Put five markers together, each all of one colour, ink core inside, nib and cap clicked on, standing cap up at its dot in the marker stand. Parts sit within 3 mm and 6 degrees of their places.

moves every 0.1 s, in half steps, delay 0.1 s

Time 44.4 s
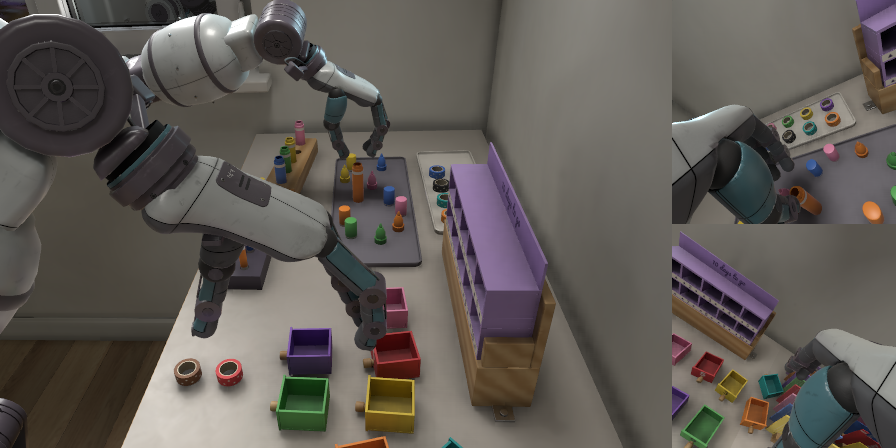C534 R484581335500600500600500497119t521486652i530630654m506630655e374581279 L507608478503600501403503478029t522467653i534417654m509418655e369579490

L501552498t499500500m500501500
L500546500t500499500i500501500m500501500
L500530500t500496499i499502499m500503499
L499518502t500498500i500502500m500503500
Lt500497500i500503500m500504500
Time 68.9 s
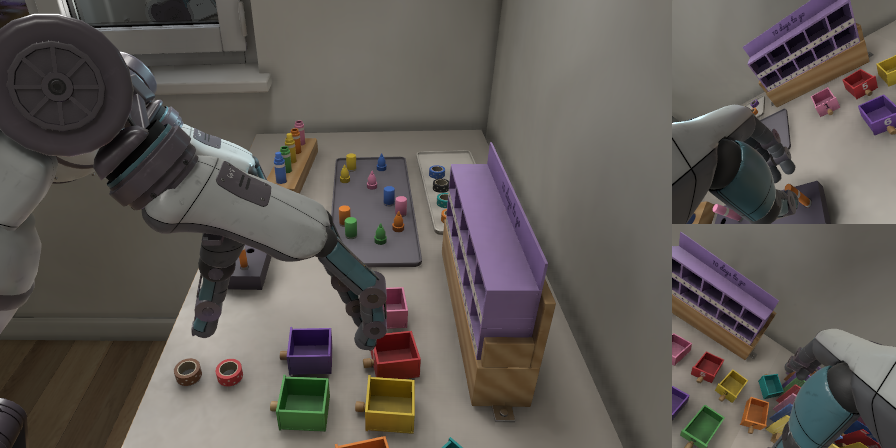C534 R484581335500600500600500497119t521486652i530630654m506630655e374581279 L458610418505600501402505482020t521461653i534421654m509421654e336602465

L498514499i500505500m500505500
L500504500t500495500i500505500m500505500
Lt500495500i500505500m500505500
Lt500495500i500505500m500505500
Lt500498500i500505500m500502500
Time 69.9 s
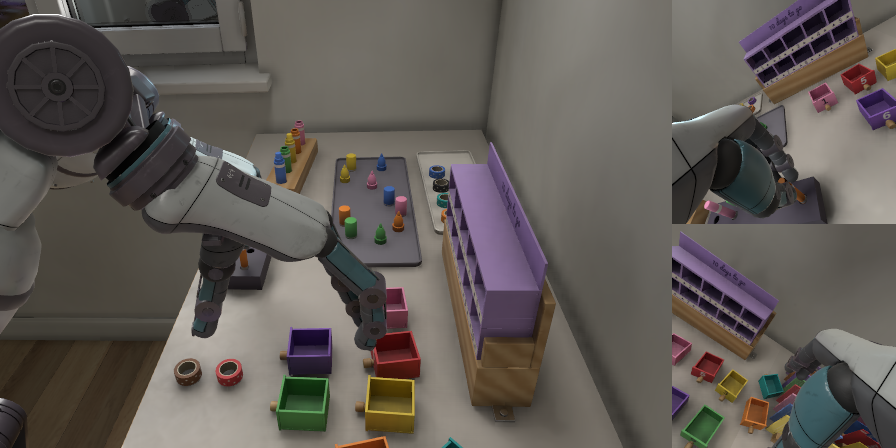C534 R484581335500600500600500497119t521486652i530630654m506630655e374581279 L458614418505600501402505482002t522453653i534432655m509429655e334602465

L501440503t500496499
L502412507
L507408530500502500500e547484522
L514424566
L517450599
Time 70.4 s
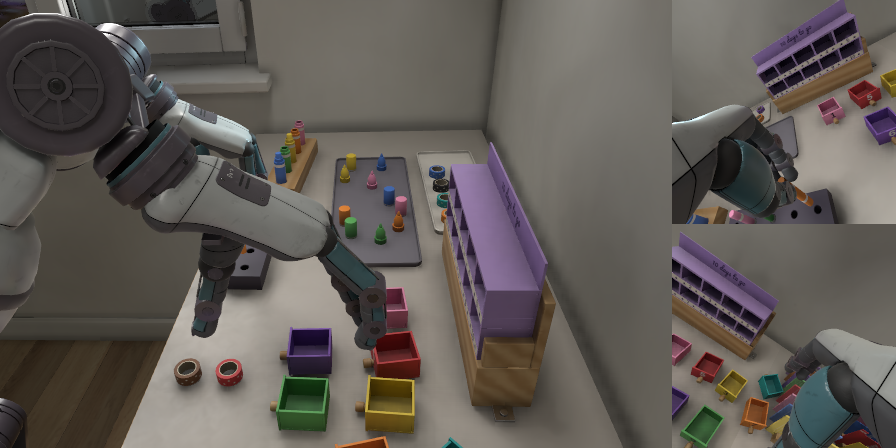C534 R484581334500600500600500497119t521486652i530630654m506630655e374581279 L458598420506600501402506483001t522452653i534432654m510429655e341601466

L519464612
L519474614500502500500
L519478614
L520482615
L520484615500502500500
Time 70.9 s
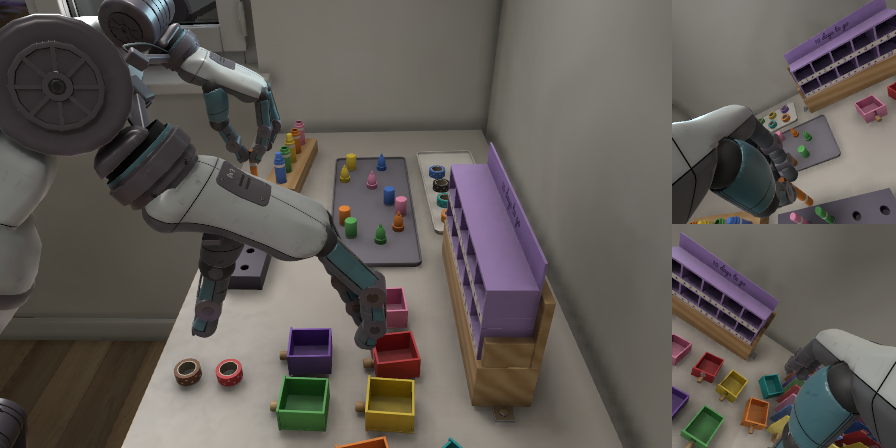C534 R484581335500600500600500497119t521486652i530630654m506630655e374581279 L462589447505600501401505484001t522452653i534432654m510429655e342595481

L522488617
L520490616
L520492616
L520494615501502498500
L520494615
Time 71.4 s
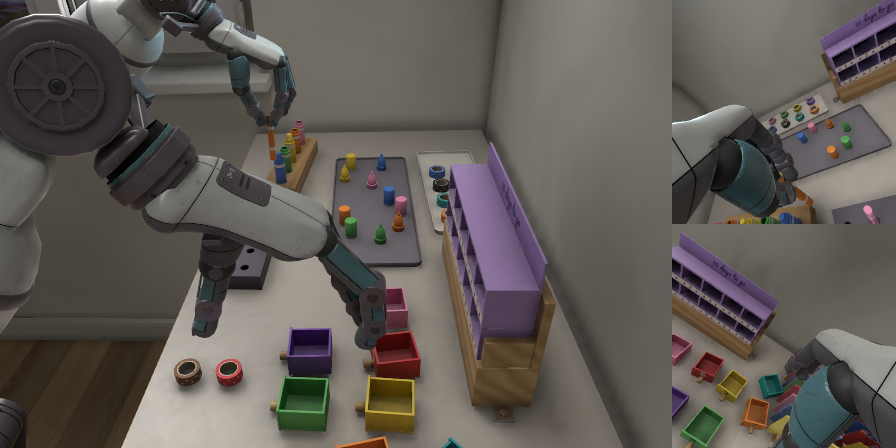C534 R484581335500600500600500497119t521486652i530630654m506630655e374581279 L467586475505600500401505485001t522452653i534432654m510429655e340587495

L519498614
L518500616502500501500
L520502616502502501500
L519502612
L519506601
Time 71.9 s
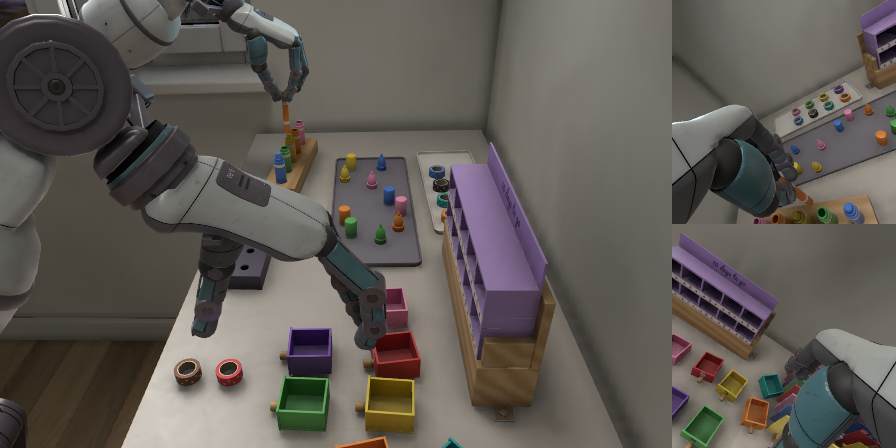C534 R484581335500600500600500497119t521486652i530630654m506630655e374581279 L472585504505600501401505487001t522452653i534432654m510429655e339579506

L514508583
L510508558501502498500
L506504534
L501502515
L501500503
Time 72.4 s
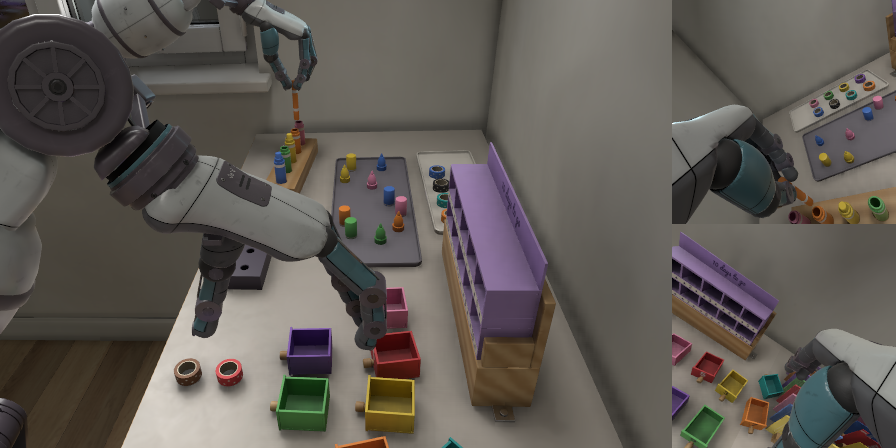C534 R484581335500600500600500497119t521486652i530630654m506630655e374581279 L475587523506600501401506489001t522452653i534432654m510429655e340574512

Lt499496499i499500500m499504498
hold
L498502499
L492512497
L487522496
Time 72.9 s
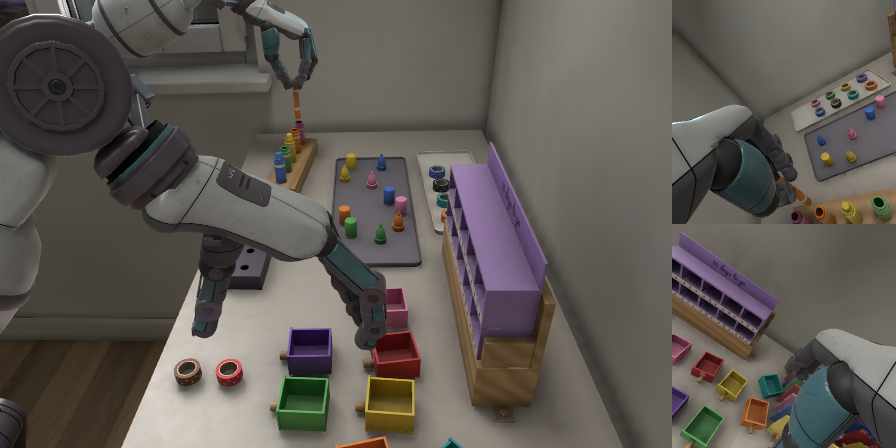C534 R484581335500600500600500497119t521486652i530630654m506630655e374581279 L475587523506600501401506489002t522452653i533432654m509429654e340574512

L489526496
L494522498
L500516500
L502514501
L501514503
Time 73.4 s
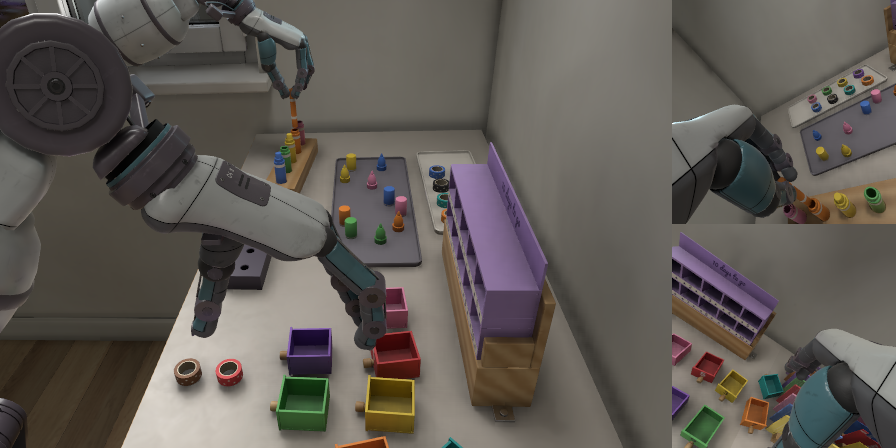C534 R484581335500600500600500497119t521486652i530630654m506630655e374581279 L473592523506600501401506489002t522452653i533432654m509429654e337576510

L500514500
L498512499
hold
Lt498497499i500501500
hold
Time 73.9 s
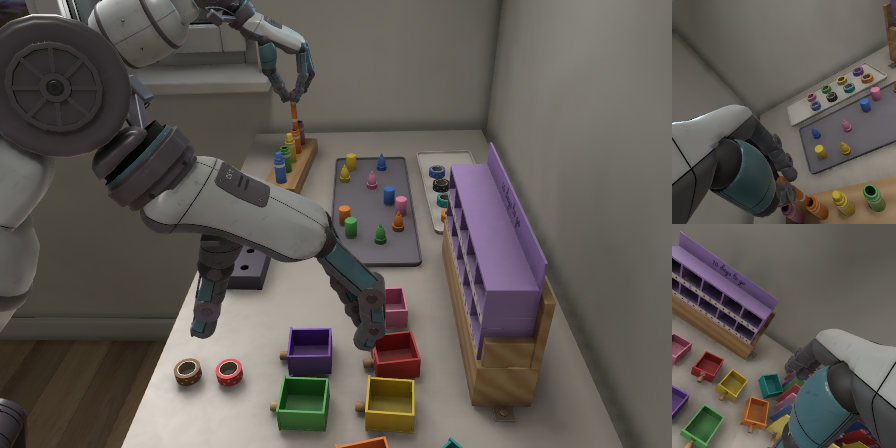C534 R484581334500600500600500497119t521486652i530630654m506630655e374581279 L473594523506600501401506489001t522452653i533432654m509430654e337577510

hold
L500490500
L500472500502500501500
L507462504500500500500
L510464508
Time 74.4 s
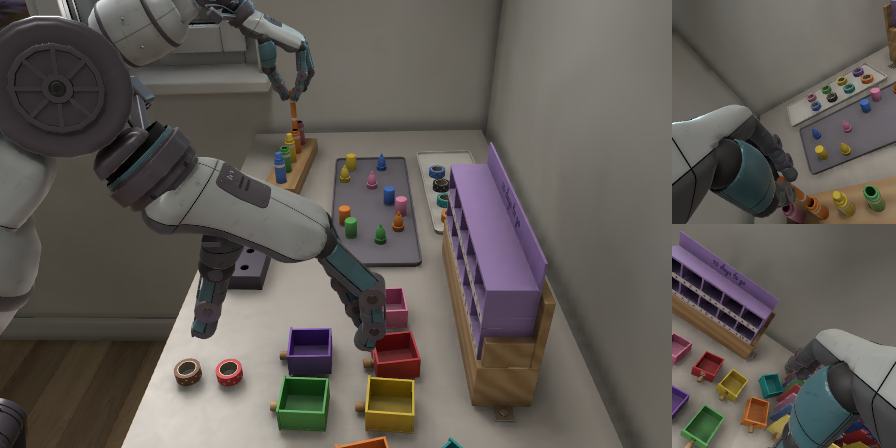C534 R484581335500600500600500497119t521486652i530630654m506630655e374581279 L473592523506600501401506489001t521452653i533432654m509430654e337576511

L508480507497500501500
L503492503
hold
hold
hold
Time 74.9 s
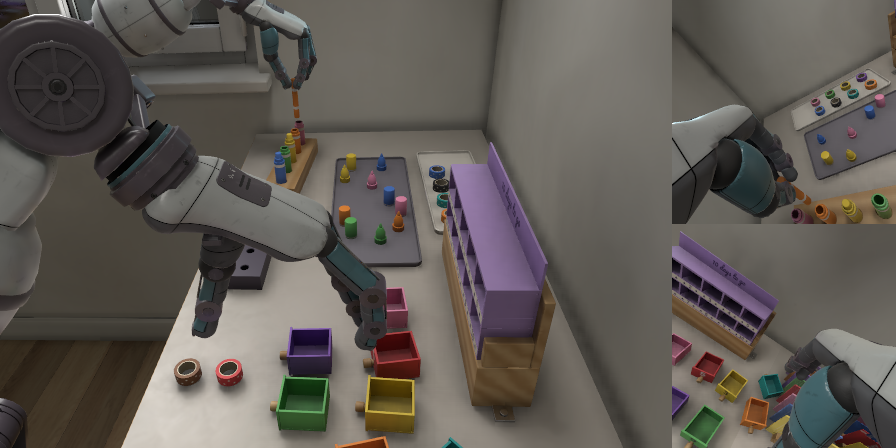C534 R484581335500600500600500497119t521486652i530630654m506630655e374581279 L475587524506600501401506489001t521452653i533432654m509430654e340574512

L494514494
L489528490
L489534490
L495526496
L500518500t499496499m500502500
L500514500
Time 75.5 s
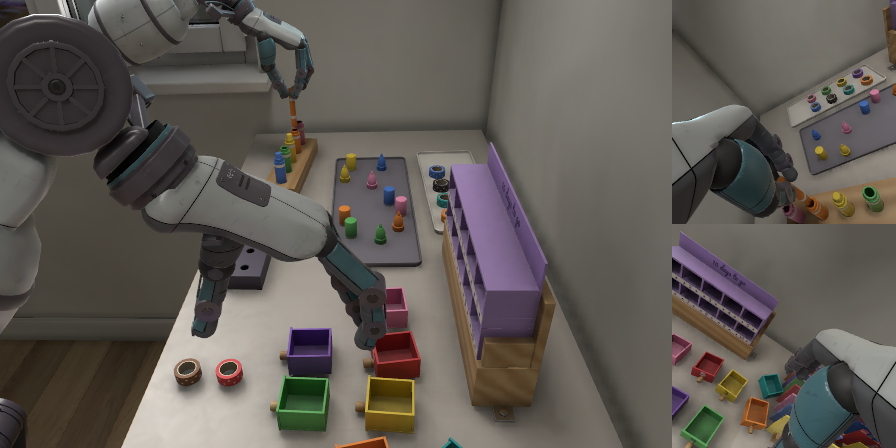C534 R484581335500600500600500497119t521486652i530630654m506630655e374581279 L473592522506600500401506489001t521452653i533432654m509430654e337576511

L500514500
L500514500
L500514500
Lt501496499
L500510500
